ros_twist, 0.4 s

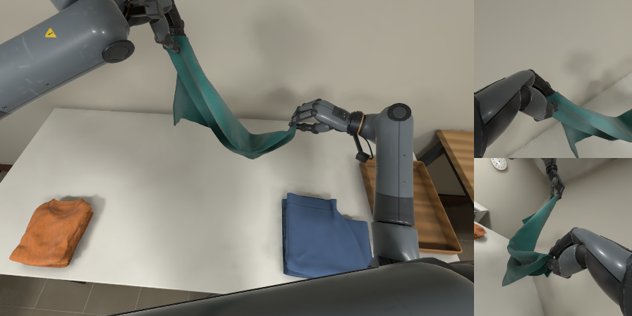R 544 -257 1163, 39 57 -72, 41 59 69, 0, tips 19 45 121, 25 61 126, 6 55 124, -13 51 121. L 615 42 1390, 16 -23 -96, -91 33 -23, 0, tips 16 -43 121, 24 -56 124, 6 -56 123, -13 -51 121. Base. Head -9 56. Camera 121 -11 1671, 55 -9 -83, -16 -99 0

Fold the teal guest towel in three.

right_twist: {linear: {x: 0.009, y: 0.037, z: -0.041}, angular: {x: -0.02, y: 0.01, z: -0.01}}
right_gripper: {position: 0.000}
right_thumb: {thumb_x: 0.000, thumb_y: 0.000, thumb_z: 0.000}
right_index: {index_x: 0.000, index_y: 0.000, index_z: 0.000}
right_middle: {middle_x: 0.000, middle_y: 0.000, middle_z: 0.000}
right_ring: {ring_x: 0.000, ring_y: 0.000, ring_z: 0.000}
left_twist: {linear: {x: 0.019, y: 0.008, z: 0.020}, angular: {x: 0.17, y: -0.29, z: 0.20}}
left_gripper: {position: 0.000}
left_thumb: {thumb_x: 0.000, thumb_y: 0.000, thumb_z: 0.000}
left_index: {index_x: 0.000, index_y: 0.000, index_z: 0.000}
left_middle: {middle_x: 0.000, middle_y: 0.000, middle_z: 0.000}
left_ring: {ring_x: 0.000, ring_y: 0.000, ring_z: 0.000}
cmd_vel: {linear: {x: 0.000, y: 0.000}, angular: {z: 0.000}}
head: {pan: 0.00, tilt: 0.00}
